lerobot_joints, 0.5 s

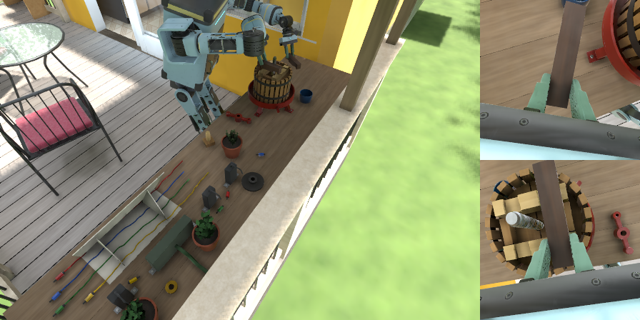R joints 110 2 -99 113 -106 96 131, 361 33 307, 40 -14 -91, -34 -94 -1, 29. L joints 52 66 -50 99 -97 58 -28, 484 355 178, 31 -38 -87, -77 -64 0, 29. Torso joints 493. Base. Camera 601 -1367 1168, -16 60 -78, 97 26 0
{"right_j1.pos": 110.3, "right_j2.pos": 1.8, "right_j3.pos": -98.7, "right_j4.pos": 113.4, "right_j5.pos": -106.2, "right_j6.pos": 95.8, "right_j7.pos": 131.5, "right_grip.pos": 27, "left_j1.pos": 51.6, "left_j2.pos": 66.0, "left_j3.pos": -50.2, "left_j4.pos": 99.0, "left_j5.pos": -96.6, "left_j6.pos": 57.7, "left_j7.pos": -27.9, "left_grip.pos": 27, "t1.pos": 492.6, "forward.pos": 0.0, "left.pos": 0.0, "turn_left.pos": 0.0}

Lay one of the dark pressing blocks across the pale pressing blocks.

{"right_j1.pos": 109.4, "right_j2.pos": 0.9, "right_j3.pos": -99.7, "right_j4.pos": 111.9, "right_j5.pos": -107.3, "right_j6.pos": 95.1, "right_j7.pos": 131.1, "right_grip.pos": 0, "left_j1.pos": 51.6, "left_j2.pos": 66.0, "left_j3.pos": -50.1, "left_j4.pos": 99.0, "left_j5.pos": -96.6, "left_j6.pos": 57.7, "left_j7.pos": -28.0, "left_grip.pos": 0, "t1.pos": 492.7, "forward.pos": 0.0, "left.pos": -0.1, "turn_left.pos": 0.0}
